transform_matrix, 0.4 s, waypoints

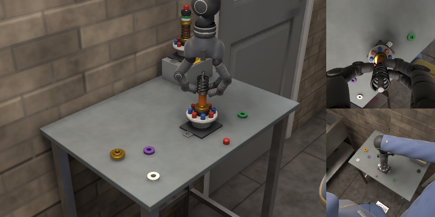R 570 46 121, 0 -1 -100, -84 -54 0, 23, tips 0 -26 159, 15 12 157, -15 26 161. Camera -57 929 686, 58 -65 -50, -75 -66 -1
matrix: 0.539 -0.842 0.001 0.570 -0.842 -0.539 -0.006 0.046 0.005 0.002 -1.000 0.121; gripper: 0.023; thumb: 0.000 -0.026 0.159; index: 0.015 0.012 0.157; middle: -0.015 0.026 0.161

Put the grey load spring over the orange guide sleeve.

matrix: 0.539 -0.843 0.001 0.571 -0.843 -0.539 -0.007 0.047 0.006 0.002 -1.000 0.118; gripper: 0.053; thumb: 0.000 -0.039 0.162; index: 0.015 0.040 0.160; middle: -0.015 0.036 0.163
